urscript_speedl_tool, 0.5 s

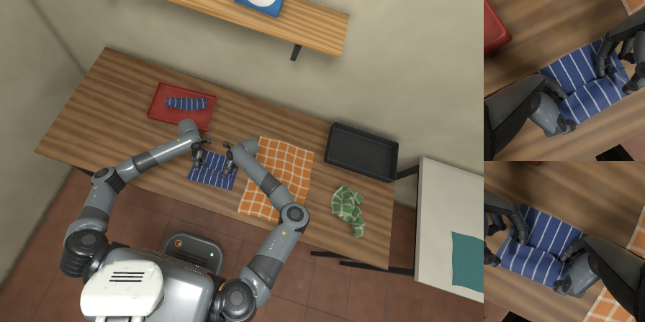R 45 1104 328, -47 61 -64, 19 78 60, 45, tips 17 17 124, 26 78 124, 6 78 124, -13 41 66. L -78 1104 355, 2 60 -80, -19 -78 -59, 45, tips 16 -16 124, 26 -78 125, 6 -78 124, -13 -40 67. Base. Camera 1146, 11 94 33, 99 -11 0

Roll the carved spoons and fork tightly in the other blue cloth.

speedl(in_tool([0.004, -0.033, -0.009, -0.43, 0.00, -0.12]), a=5) # right
rq_move(0) # right
set_thumb([0.000, -0.026, 0.000]) # right
set_index([0.001, 0.026, 0.000]) # right
set_middle([0.000, 0.049, -0.012]) # right
set_ring([0.000, 0.000, 0.000]) # right
speedl(in_tool([0.004, 0.032, -0.008, 0.44, -0.01, 0.12]), a=5) # left
rq_move(0) # left
set_thumb([0.000, 0.027, 0.000]) # left
set_index([0.001, -0.026, 0.000]) # left
set_middle([0.000, -0.048, -0.010]) # left
set_ring([0.000, 0.000, 0.000]) # left
set_base([0.000, 0.000, 0.000])
